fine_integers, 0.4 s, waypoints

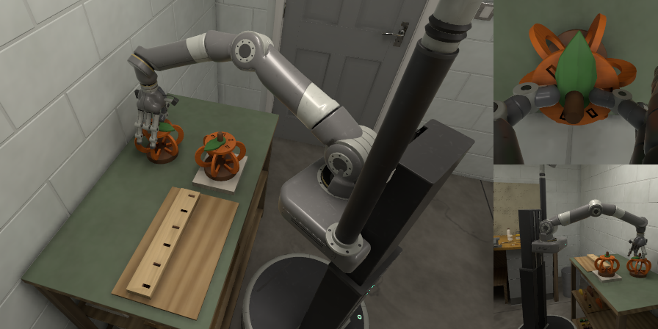R 755 214 151, 2 -2 -100, -52 85 -3, 33, tips 0 -31 158, 30 104 173, 0 26 160, -30 95 176. Base. Camera -196 623 971, 50 -48 -72, -66 -75 4
75531,21420,15119,-8494,30145,-412,3307,0,-3056,15821,3034,10418,17278,0,2581,15997,-3034,9506,17595,0,0,0

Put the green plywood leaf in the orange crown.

75538,21415,15156,-8500,30131,-410,4191,0,-3550,15824,3034,9908,17510,0,3105,16010,-3034,9486,17602,19,1,1
